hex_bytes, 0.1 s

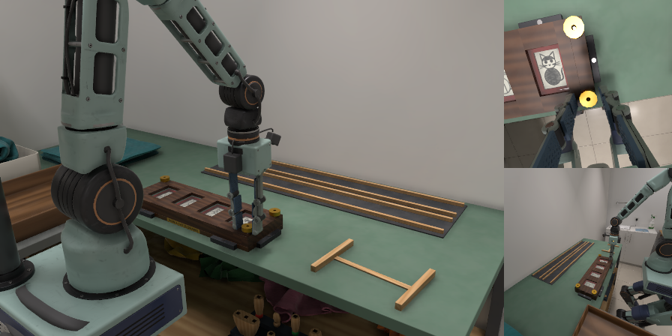R -24 447 879, 0 100 1, 83 0 -55, 38. Base. Camera 512, -1 35 94, 100 3 0

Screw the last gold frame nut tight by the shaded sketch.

80080080080880456AB9F800800800
